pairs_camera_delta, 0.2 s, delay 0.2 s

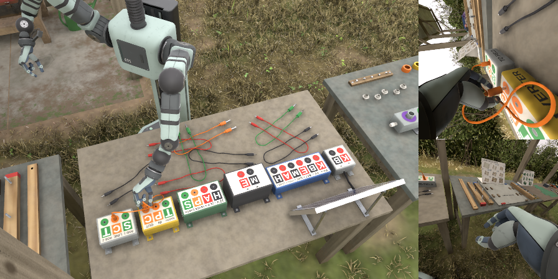R -758 -297 1428, 46 72 52, -53 69 -49, 14, tips 12 21 105, 13 58 105, 5 36 63, -9 34 56. L -247 251 1235, 16 97 18, 95 -20 24, 12, tips 13 -22 104, 13 -57 105, 6 -36 62, -9 -34 55. Base. Camera 1238, 0 -58 -81

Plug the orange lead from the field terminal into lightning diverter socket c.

R: position x=-1 y=+0 z=+0 rotation rx=+0.0 ry=+0.1 rz=+0.0 grip=+1 thumb thumb_x=+0 thumb_y=+0 thumb_z=+0 index index_x=+0 index_y=+0 index_z=+0 middle middle_x=+0 middle_y=+0 middle_z=+1 ring ring_x=+0 ring_y=+1 ring_z=+0 | L: position x=+0 y=-8 z=-13 rotation rx=+4.6 ry=+10.9 rz=-7.7 grip=-1 thumb thumb_x=+0 thumb_y=+0 thumb_z=+0 index index_x=-1 index_y=+0 index_z=+0 middle middle_x=+0 middle_y=+0 middle_z=+0 ring ring_x=+0 ring_y=+0 ring_z=+0 | base forward=+0 left=+0 turn_left=+0.0
